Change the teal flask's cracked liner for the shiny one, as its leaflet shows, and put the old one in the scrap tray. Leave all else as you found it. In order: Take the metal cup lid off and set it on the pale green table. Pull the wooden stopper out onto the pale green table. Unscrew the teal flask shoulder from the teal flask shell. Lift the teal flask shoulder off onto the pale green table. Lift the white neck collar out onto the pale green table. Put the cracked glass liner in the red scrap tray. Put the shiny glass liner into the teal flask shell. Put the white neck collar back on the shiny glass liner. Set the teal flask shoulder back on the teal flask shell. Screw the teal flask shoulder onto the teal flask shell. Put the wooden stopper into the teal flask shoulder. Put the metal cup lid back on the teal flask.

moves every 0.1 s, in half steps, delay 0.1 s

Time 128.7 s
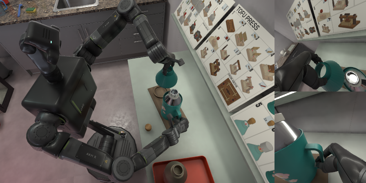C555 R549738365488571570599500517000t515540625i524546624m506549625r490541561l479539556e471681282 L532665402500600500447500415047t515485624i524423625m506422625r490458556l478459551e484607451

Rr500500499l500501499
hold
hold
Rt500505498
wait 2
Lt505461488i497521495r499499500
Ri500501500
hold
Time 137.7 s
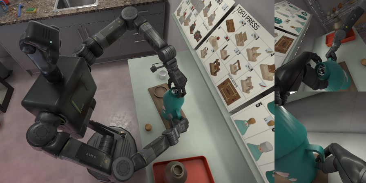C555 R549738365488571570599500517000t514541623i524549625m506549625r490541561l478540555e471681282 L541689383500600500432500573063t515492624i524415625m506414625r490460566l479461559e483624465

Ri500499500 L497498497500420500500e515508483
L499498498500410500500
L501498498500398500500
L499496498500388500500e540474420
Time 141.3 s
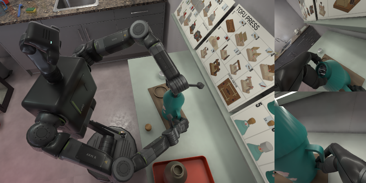C555 R549738365488571570599500517000t514540624i523547625m506550625r490541561l478540555e471681282 L542689383500600500473500404047t516484625i525421625m506423625r490460558l479460553e496615424

Rl501500500 L496500499500610500500r500499499l500499499e478482581
Rt501504499r500500499 L496500499500612500500
Ri500498499m500496499 L496500499500612500500e470498596
L496500499500610500500r499499499
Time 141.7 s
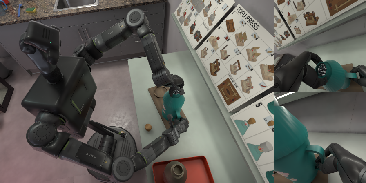C555 R549738365488571570599500517000t514539624i523547624m506549625r490541561l479540555e471681282 L542689383500600500414500449047t516484625i525421625m506423625r490459557l478459552e491613442

Ri500499500 L496500499500610500500e465518594
L496500499498606499500
Rt501505498 L496502499498602499500
L498502499498592499500
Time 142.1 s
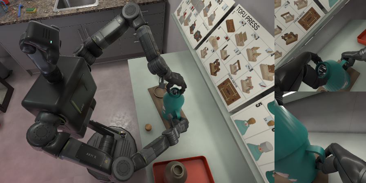C555 R549738365488571570599500517000t514539624i523546624m506548625r490541561l479540555e471681282 L541689383500600500402500521047t516484625i525421625m506423625r490458556l478459551e485617458

L498502499499580502500e484522535
L498502499499576502500
Rt500504499 L498502499499576502500e502558525
L498502499499576502500
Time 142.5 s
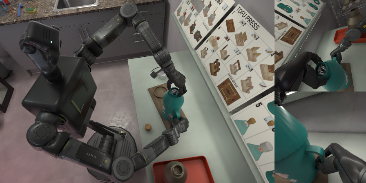C555 R549738365488571570599500517000t514539623i523546624m506548625r490541561l479540555e471681282 L541689383501600500429500570047t515484625i525421625m506423625r490458556l478459551e483624464

L498502501499576502500
L498502501499582502500
L496502499499588502500
L496502499499598502500
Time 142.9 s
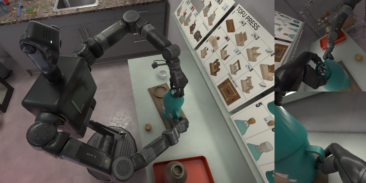C555 R549738365488571570599500517000t514539624i523546624m506548625r490541561l479540555e471681282 L542689383501600500475500597047t515484625i525421625m506423625r490458556l478459551e487635463

L494502498499606502500e548534430
L494502498501610502500
L494502498501612502500
L494502498501612502500e548510382
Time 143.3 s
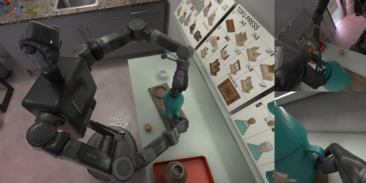C555 R549738365488571570599500517000t514539624i523546624m506548625r490541561l479540555e471681282 L542690383502600500544499590047t515484625i525422625m506423625r490458556l478459551e496640448

L494502498501612502500
L494500498501586502500
L494500498503546503500
L493500502503514503500
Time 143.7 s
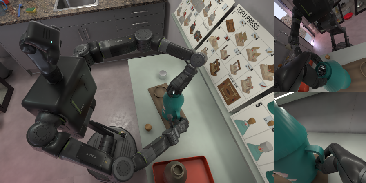C555 R549738365488570570599500517000t514539624i523546624m506548625r490541561l479540555e471680282 L542690382501600499590500544047t514485625i525422625m506423625r490458556l478459551e501641431

hold
hold
hold
L496500499t503474494i498514498m500513497
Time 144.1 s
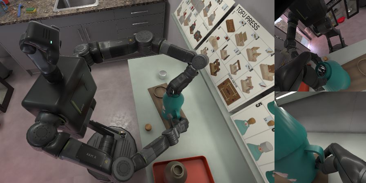C555 R549738365488571570599500517000t514539624i523546624m506548625r490541561l479540555e471680282 L541690383501600500591499542047t514485624i525422625m506423625r490458556l478459551e501641430

Lt501494500i500503500m500503500
Lt500501500i500499500m500499500
Lt500501500i500498500m500499500
Lt500501500i500498500m500498500
